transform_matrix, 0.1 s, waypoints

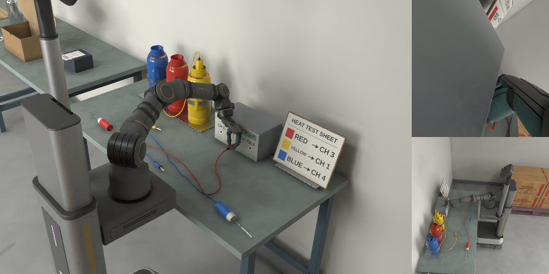R 557 34 56, -20 0 -98, 0 -100 1, 9, tips 13 28 104, 18 50 105, 3 50 104. Base. Camera -561 -1078 1083, 56 64 -53, 75 -66 1
matrix: 0.980 -0.003 -0.198 0.557 -0.004 -1.000 -0.005 0.034 -0.198 0.006 -0.980 0.056; gripper: 0.009; thumb: 0.013 0.028 0.104; index: 0.018 0.050 0.105; middle: 0.003 0.050 0.104
base: 0.000 0.000 0.000

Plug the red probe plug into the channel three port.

matrix: 0.980 -0.003 -0.198 0.565 -0.004 -1.000 -0.002 0.035 -0.198 0.003 -0.980 0.056; gripper: 0.000; thumb: 0.016 0.047 0.097; index: 0.017 0.036 0.100; middle: 0.004 0.046 0.103
